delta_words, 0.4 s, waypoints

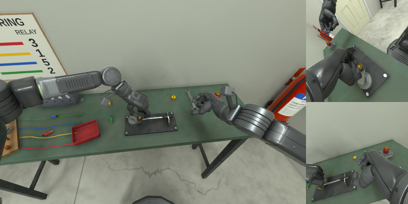R 152 398 360, -71 64 28, 37 0 93, 15, tips 17 26 106, 17 68 108, 6 44 74, -10 40 66, -22 39 60. L -59 480 366, 0 100 -1, -98 0 18, 1, tips 18 -35 106, 19 -58 107, 7 -44 64, -10 -41 58, -21 -41 52. Head 2 45. Camera 1405, 0 72 69, 100 0 0

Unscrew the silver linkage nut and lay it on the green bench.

R right 0 tipaway 0t500500500i500500500m500500499r500500500l500500500 L left 2 near 1 ccw 34 close 1t501486492i502513492m500499498r499499498l500499499 E500500
